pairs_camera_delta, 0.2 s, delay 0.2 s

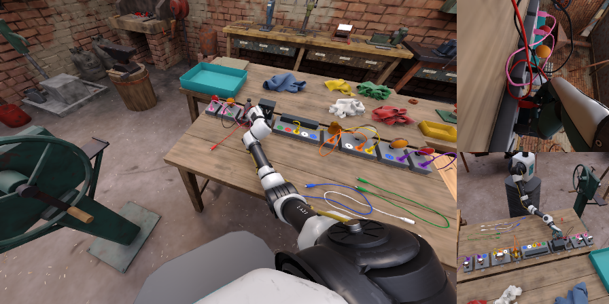R 177 -200 857, 57 -20 80, -67 -68 30, 0, tips 15 38 106, 18 58 109, 7 42 72, -10 41 64, -21 39 59. Base. Camera 1391, 3 -63 -77

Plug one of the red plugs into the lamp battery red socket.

position x=+3 y=+13 z=+11 rotation rx=-0.6 ry=+0.2 rz=+0.0 thumb thumb_x=+4 thumb_y=+9 thumb_z=-5 index index_x=+2 index_y=-10 index_z=-6 middle middle_x=-1 middle_y=+1 middle_z=-2 ring ring_x=+0 ring_y=+0 ring_z=-2 little little_x=+0 little_y=+0 little_z=-2 | base forward=+0 left=+0 turn_left=+0.0
